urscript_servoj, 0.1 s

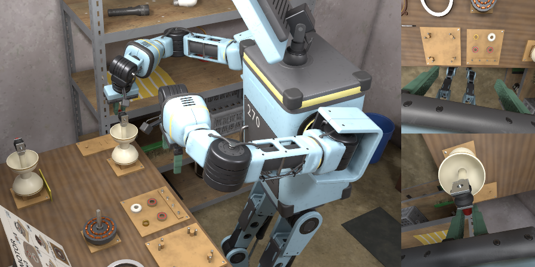R joints 82 58 -74 104 -111 104 -58, 453 -382 231, 5 -28 -96, 98 18 0, 16. L joints 107 14 -92 103 -81 88 -91, 367 -2 298, 0 0 -100, 0 -100 0, 110. Torso joints 516. Base. Camera 689 1052 1199, -29 -75 -59, -95 32 6
servoj([1.4328, 1.0057, -1.2944, 1.8071, -1.9458, 1.8070, -1.0168]) # right
rq_move(218) # right
servoj([1.8671, 0.2468, -1.6013, 1.8008, -1.4157, 1.5441, -1.5916]) # left
rq_move(0) # left
set_torso([0.516])
set_base([0.000, 0.000, 0.0000])

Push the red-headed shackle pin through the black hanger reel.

servoj([1.4322, 0.9974, -1.2942, 1.8153, -1.9441, 1.8132, -1.0010]) # right
rq_move(254) # right
